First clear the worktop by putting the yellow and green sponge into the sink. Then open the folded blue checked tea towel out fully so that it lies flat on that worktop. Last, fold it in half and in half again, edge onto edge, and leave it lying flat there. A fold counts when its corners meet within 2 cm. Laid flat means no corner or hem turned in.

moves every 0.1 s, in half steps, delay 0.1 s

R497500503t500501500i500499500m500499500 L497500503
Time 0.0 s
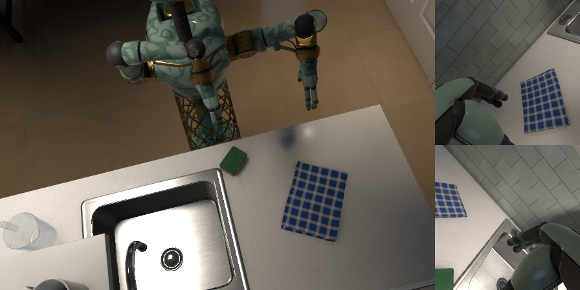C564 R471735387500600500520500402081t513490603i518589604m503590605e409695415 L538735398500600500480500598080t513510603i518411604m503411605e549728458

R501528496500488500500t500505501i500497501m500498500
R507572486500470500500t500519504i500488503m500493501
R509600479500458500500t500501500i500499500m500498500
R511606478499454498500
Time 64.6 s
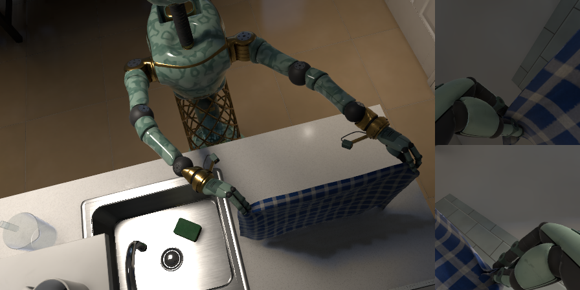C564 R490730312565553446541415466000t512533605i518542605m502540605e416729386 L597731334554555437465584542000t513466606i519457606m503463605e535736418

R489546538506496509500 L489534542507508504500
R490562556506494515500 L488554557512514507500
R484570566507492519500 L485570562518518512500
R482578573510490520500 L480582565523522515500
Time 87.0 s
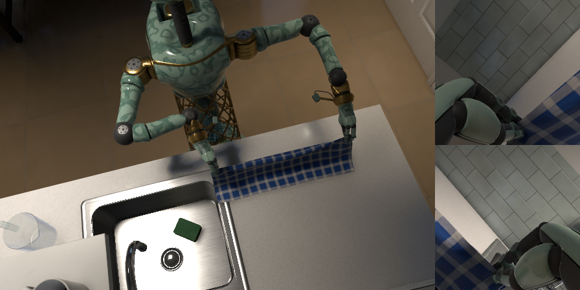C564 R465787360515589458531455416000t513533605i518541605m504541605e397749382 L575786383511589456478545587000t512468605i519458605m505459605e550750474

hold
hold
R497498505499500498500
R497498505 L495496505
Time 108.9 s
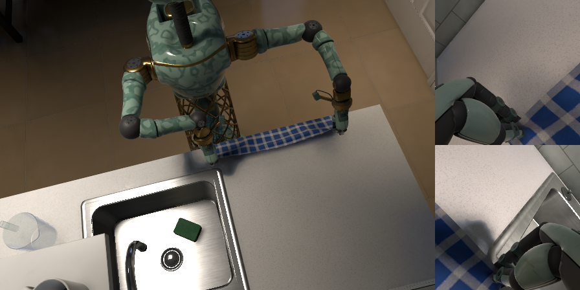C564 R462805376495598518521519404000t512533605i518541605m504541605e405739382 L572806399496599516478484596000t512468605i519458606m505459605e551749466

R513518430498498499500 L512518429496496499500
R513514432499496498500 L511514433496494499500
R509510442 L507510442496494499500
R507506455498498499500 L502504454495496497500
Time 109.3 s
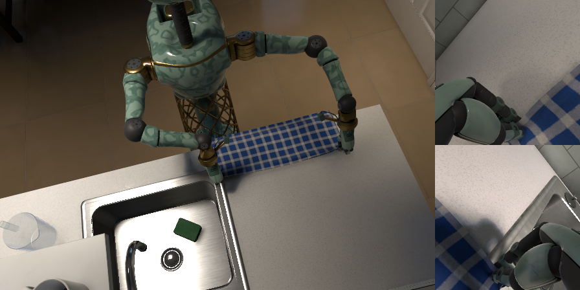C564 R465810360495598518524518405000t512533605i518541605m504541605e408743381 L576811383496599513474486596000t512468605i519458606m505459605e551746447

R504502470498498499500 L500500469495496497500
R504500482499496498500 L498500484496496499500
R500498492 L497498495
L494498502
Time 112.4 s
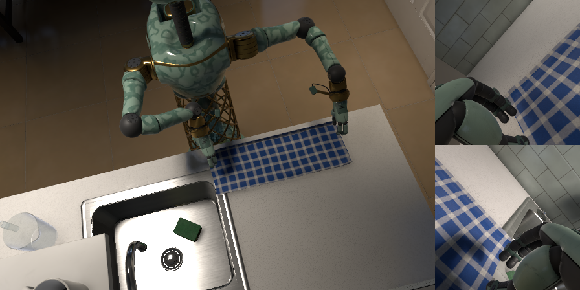C564 R460801380503599489525488404028t512519604i518559605m503560606e407738382 L572801402503599487478513597027t513481604i518441606m504440605e546759481

R489524542496500499500 L489524544e475518531
R492524533498500501500 L492524533
R495514520500500500500 L493514519
L496504507500500500500
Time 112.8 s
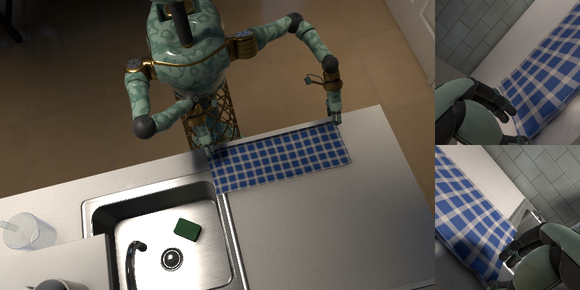C564 R458806389504598483525482405028t512519604i518559605m503560606e415744383 L570806412504598483480518596028t513481604i518441606m504440605e539763490

hold
hold
hold
hold
L500500500
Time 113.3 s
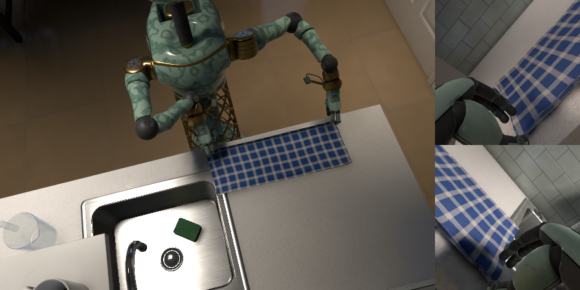C564 R457806390504599483525483405028t512519604i518559605m503560606e416744383 L569806413503598483480518596028t513481604i518441606m504440605e538763491

hold
hold
hold
R497516497 L498514499
R498532492 L497528495
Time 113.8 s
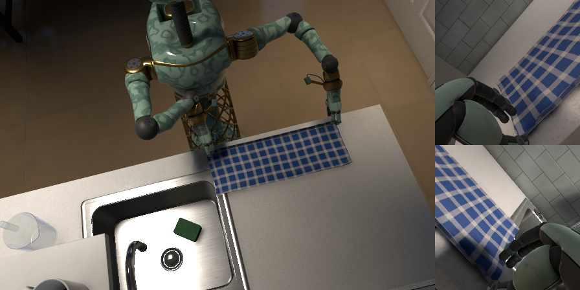C564 R457806390504599483525483405028t512519604i518559605m503560606e416744383 L570806413503598483480518596028t513481604i518441606m504440605e539763491

R498532492 L497526495
R497524497 L498520499
R496512501 L498512501
R497504503
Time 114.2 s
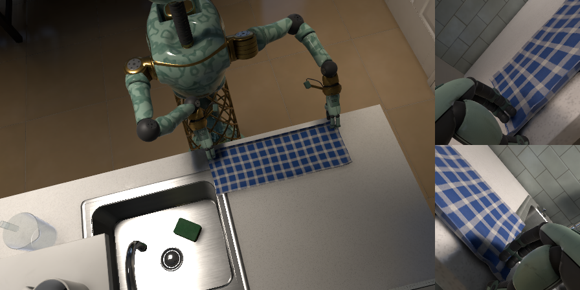C564 R457812388504599483525483405028t512519604i518559605m503560606e416747383 L570812412503598483480518596028t513481604i518441606m504440605e539764489

R499502502
Rt500499501
Rt500498501
Rt500502501i500496500m500495500 Lt500496500i500505500m500504500
Rt500504500i500495500m500494500 Lt500495500i500506500m500505500
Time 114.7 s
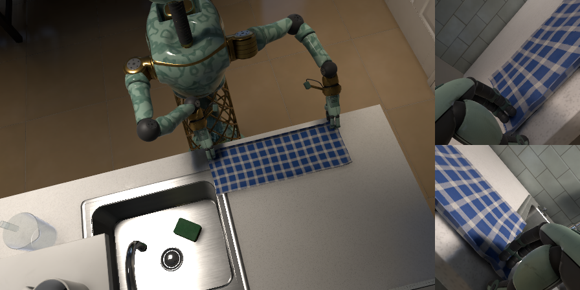C564 R457813389504599483525483405027t512520604i518559605m503560606e416748383 L570813412503598483480518596027t513480604i518441606m504440605e540764489

Rt500505500i500495500m500494500 Li500506500m500505500
Rt501505500i500495500m500494500 Lt500496500i500506500m500505500
Rt501504500i500495500m500494500 Lt500496500i500506500m500505500
Rt500505500i500495500m500494500 Li500506500m500505500
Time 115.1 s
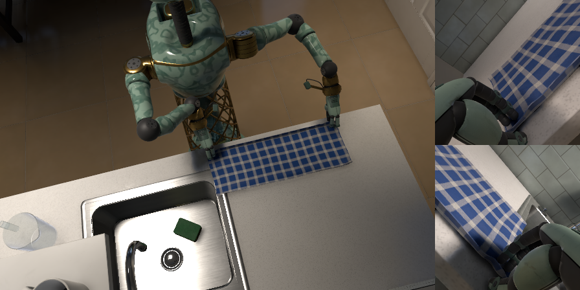C564 R458813389504599484525483405017t512524605i518554605m503553606e416748383 L570813412503598483480517596016t513476604i518447606m504446605e540764489

Rt500505500i500495500m500494500 Lt500496500i500507500m500505500
Rt500505500i500495500m500494500 Lt500496500i500507500m500505500
Rt500505500i500495500m500494500 Lt500496500m500506500
Rt500505500i500494500m500494499 Lt500496500i500505499m500506500
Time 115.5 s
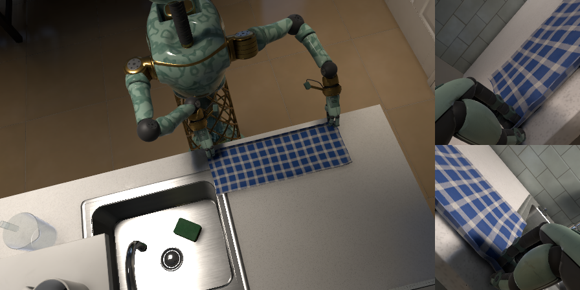C564 R458813388504599483525483405005t513529605i518548606m503546606e416748383 L570813412503598483480518596005t513471604i518455606m504452606e540764489

Rt500505500i500494500m500494500 Lt500496500i500505498m500506499
Rt500506500i500494499 Lt500495500m500506500
Rt500507499i500494498m500496499 Lt500494500m500505500
Rt500509498m500496498 Lt500493500
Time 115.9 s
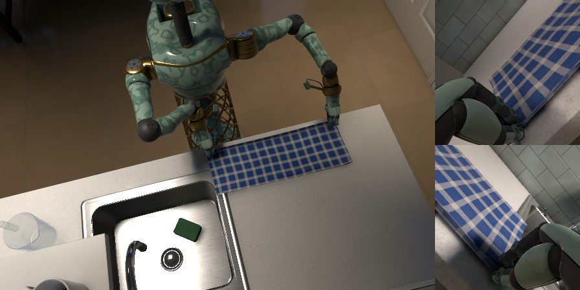C564 R458813388504599483525483405000t513533606i518543606m503541607e416748383 L570813412503598483480518596000t513469605i518459605m504459606e540764489

Rt502520492i498488495m501492495 Lt500493499i499500500m500502499
Rt503530485i497482491m502489493 Lt501484494i498507497m501506496
Rt504534482i498479489m502488493 Lt503474488i497515493m501510494
Lt504467482i497520489m501513492
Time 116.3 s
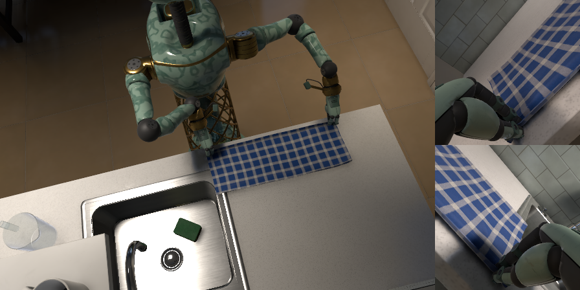C564 R458813389504599483525483405000t512534605i517541605m502539606e416748383 L570813412503598483480518596000t512466606i518458605m504460606e540764489

hold
Lt504469483i497519490m501512493
hold
hold
hold
hold
R498500501
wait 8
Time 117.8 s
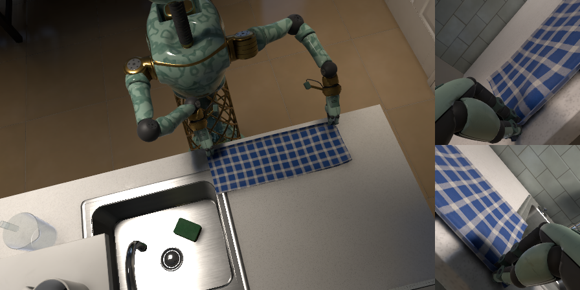C564 R458813388504599483525483405000t512534605i518541605m503539606e416748383 L570813412503598483480518596000t512464605i518458605m503463605e540764489

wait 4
Le507490494
Le513470494
R498502501 Le518458491
Le518456489
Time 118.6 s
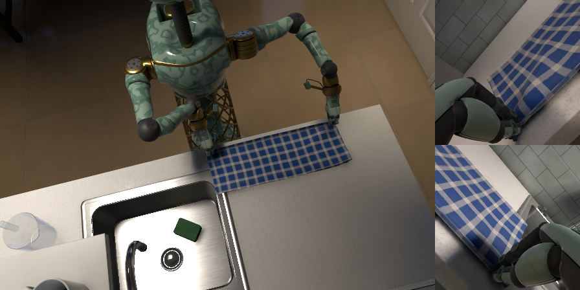C564 R458813388504599483525483405000t512534605i518541605m503539606e416748383 L570813412503598483480518596000t512464605i518458605m503463605e541761489

Le517458485
Le513464486
Le512470484
Le510474485
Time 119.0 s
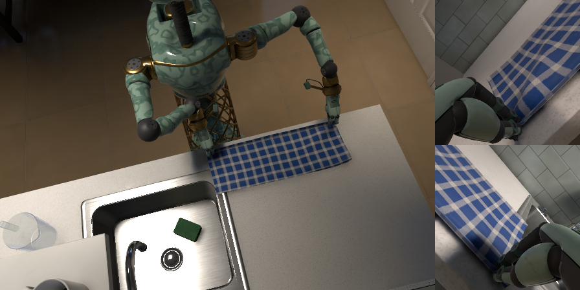C564 R458813388504599483525483405000t512534605i518541605m503539606e416748383 L570813412503598483480517596000t512464605i518458605m503464605e544752487

hold
hold
hold
hold
L496498499
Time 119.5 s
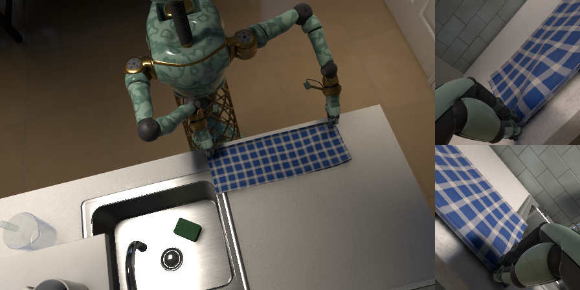C564 R458813388504599483525483405000t512534605i518541605m503539606e417748383 L570813412503598483480518596000t512464605i518458605m503464605e545748485

hold
hold
R497490503496500499500 L496490501496500499500
R498478501491500498500 L498480499491498498500
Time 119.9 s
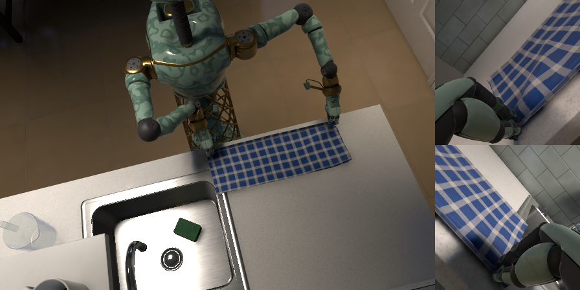C564 R458813388504599483525483405000t512534605i518541605m503539606e416748383 L570813412503598483480518596000t512464605i518458605m503464605e545748485

R499468490486500495500 L499466488487498497500
R502458477482500494500 L500456477482496496500
R506448461474502495500 L502448462474494495500
R507442448469502492500e495470503 L506442447469494492500e511484480
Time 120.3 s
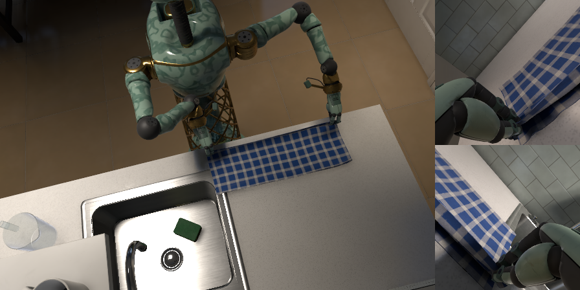C564 R458806385507596474524473407000t512534605i518541605m503539606e417743383 L571806409506596473479527594000t512464605i518458605m503464605e544748487

R509438440466500490500e486466502 L508436438467494492500e515476469
R510436435467500492500e486462504 L507434434467494492500
R511434433467500492500 L509432431466494490500m501508495
R513434430466500490500 L510432429466494490500
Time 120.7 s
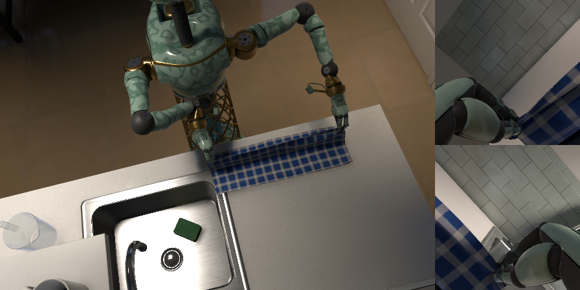C564 R461792371512587452521450416000t512534605i518541605m503540606e414735383 L574792394513587452477550583000t513464605i518458605m503464604e546745483

R513438424467500492500 L511434425468492490500
R512444420469500492500e497486505 L512440420471492491500e519520441
R512460420473500493500e496498499 L511456418473494493500
R512480422476498494500 L510472421475496490500
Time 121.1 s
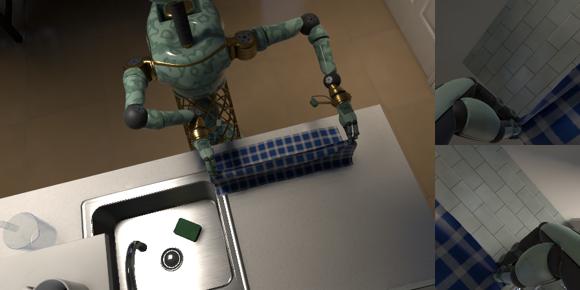C564 R465778353517571432518430431000t512534605i518541605m503540606e411729385 L577779377521572434477569568000t513464605i518458605m504464604e550750473

R510510429482498494500 L508504430483496492500
R509536440 L505530441491498496500
R507548457498500499500 L503544456
R503548472 L501544471
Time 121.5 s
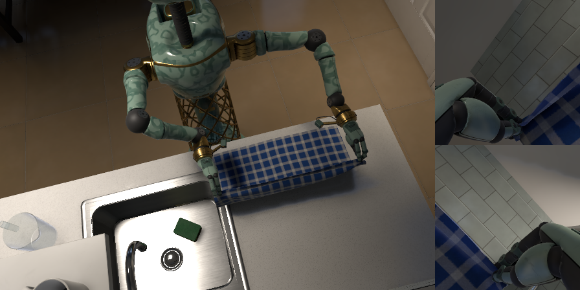C564 R468778336519562424515421440000t512534605i518541605m503540606e413734384 L581779360526562426479579558000t513464605i518458605m504464604e552748455

R500528492 L498522492500500500500
R495502512 L495498512i497521489
R491480536502500499500 L491478536502500501500
R487470553504500501500 L488468555504500501500
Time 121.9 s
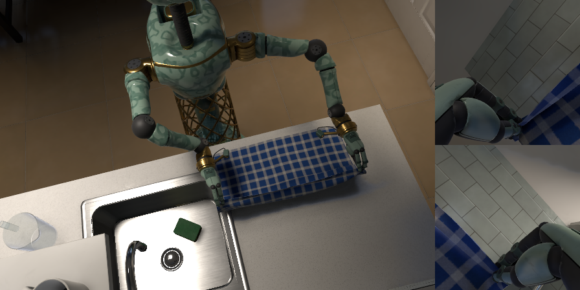C564 R469784333520561424515421440000t512534605i518541605m503540606e415738383 L581785356526561425480579558000t513464605i518458606m504464604e551749449

R484474564509500504500 L484472566509500502500
R484486571514500505500 L484484571514502505500
R484508573520500505500e494494502 L482504573520504507500
R484528573524500506500 L478524574523506508500
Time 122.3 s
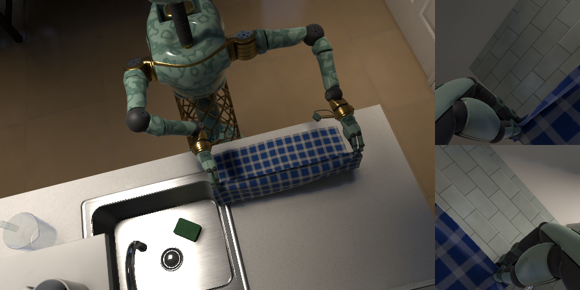C564 R466779347518567428517426435000t512534605i518541605m503540606e412731384 L579780370524567429478575563000t513464605i518458605m504464604e551750466

R483544569524500506500 L479540570525508508500
R485550560522500506500 L483546560524506506500
R489534536516502504500 L489530538516502504500
R495512514
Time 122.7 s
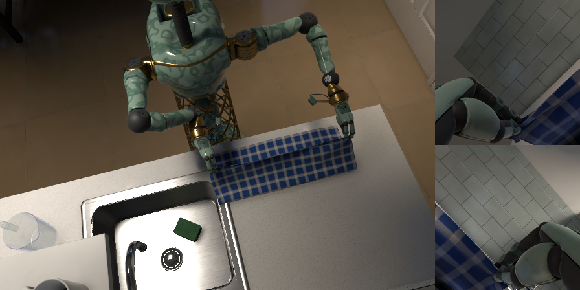C564 R463788362515579441520439423000t512534605i518541605m503540606e413734384 L575788385517579442477561576000t513464605i518458605m504464604e548751478

hold
hold
L496498501
hold
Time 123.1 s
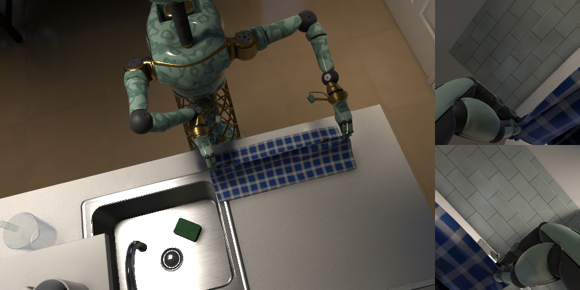C564 R463790364514581443520441422000t512534605i518541605m503540606e414735384 L575790387517581444477559577000t513464605i518458605m504464604e548750479

hold
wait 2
R496500501
hold
hold
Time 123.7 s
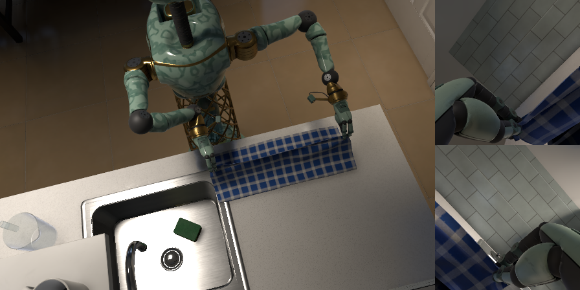C564 R463789364514581443520441422000t512534605i518541605m503540606e414735384 L575790387517581444477559577000t513464605i518458605m504464604e548750479

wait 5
R492504525502500501500 L492500523502502501500
R488508547506500500500 L487506545507502502500
R487516553508500500500 L487514553507502502500
R488526549509500502500 L486524549509502502500
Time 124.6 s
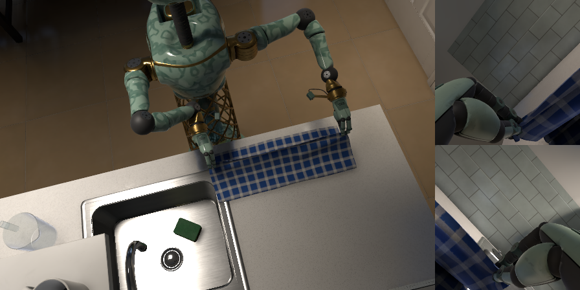C564 R462790368514582445520443420000t512534605i518541605m503540606e415736384 L574791391516582445477557579000t513464605i518458605m504464604e546750483

R490538542509500504500e537512507 L488536540511502501500
R491546536511500503500e545504513 L490544534511502503500
R491550529513500503500e543504515 L493548527512502505500
R492550525514500505500e532514512 L494550524513502503500
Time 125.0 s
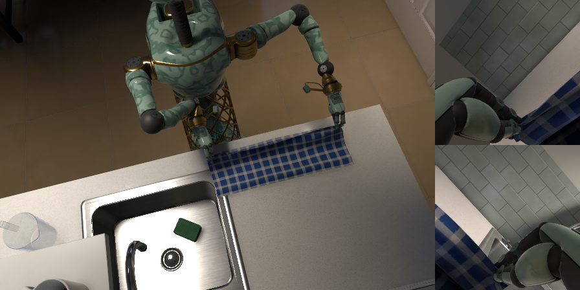C564 R460798378513586451521449417000t512534605i518541605m503540606e423739385 L572798401513586451477551583000t513464605i518458606m504464604e542753489

R494546522511500503500 L494544522511502501500
R493540520509500502500 L493538519509502502500
R494532516507500502500 L493530514507502502500
R494526510504500501500 L494522508506502500500
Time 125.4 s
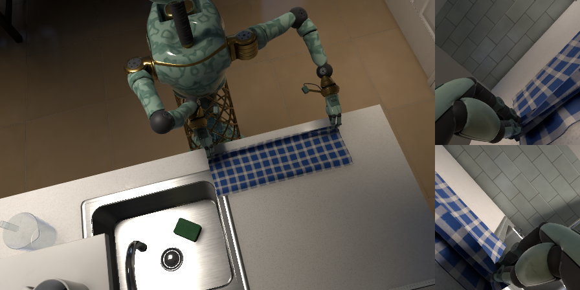C564 R459809383511590458523457413000t512534605i518541605m503540606e428744387 L571809406511590458477543587000t513464605i518458606m504464604e541756489

R495514505 L497512503
R499504502502500499500
hold
hold
